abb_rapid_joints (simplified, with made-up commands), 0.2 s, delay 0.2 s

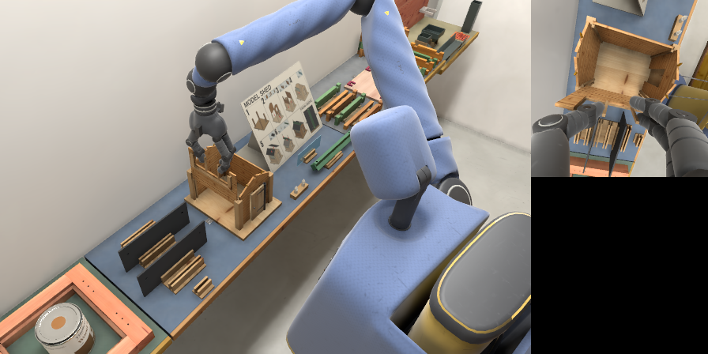R joints 134 15 -111 110 -68 40 -18, 623 55 241, -5 0 -100, -93 -37 5, 45, tips 0 -36 176, 15 25 176, -15 39 178. Torso joints 507. Base. Camera -148 535 1066, 53 -47 -70, -65 -76 2
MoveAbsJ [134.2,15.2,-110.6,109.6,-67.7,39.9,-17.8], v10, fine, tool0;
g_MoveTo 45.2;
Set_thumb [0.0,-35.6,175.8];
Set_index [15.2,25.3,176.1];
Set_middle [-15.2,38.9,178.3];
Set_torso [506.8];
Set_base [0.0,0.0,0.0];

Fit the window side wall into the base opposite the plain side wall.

MoveAbsJ [129.3,15.0,-112.4,112.6,-64.5,33.2,-14.7], v200, fine, tool0;
g_MoveTo 30.3;
Set_thumb [0.0,-26.0,173.6];
Set_index [15.2,25.2,176.1];
Set_middle [-15.2,23.2,175.3];
